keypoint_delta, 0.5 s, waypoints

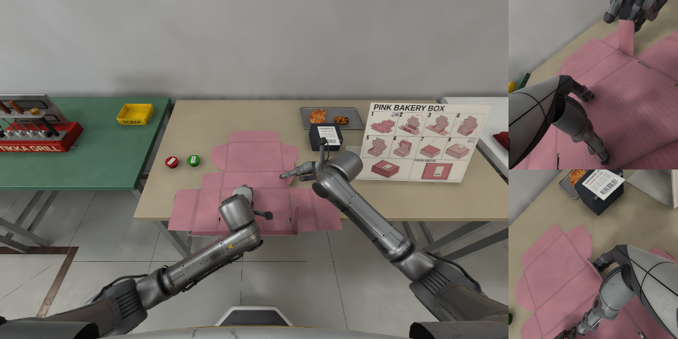R 128 634 481, -83 54 17, 53 63 57, 104, tips 9 -10 133, 25 114 134, 7 112 135, -11 44 71. L -22 714 377, 5 100 2, 1 2 -100, 104, tips 9 8 133, 26 -111 135, 6 -112 134, -11 -44 72. Base. Head 0 52. Camera 731, 0 79 62, 100 0 0

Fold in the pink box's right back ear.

R408524503509527501517510494t500500500i501499501m500500500r500500500 L498511503501494491502504491t499502500i500499500m502498504r500501500 B500500500
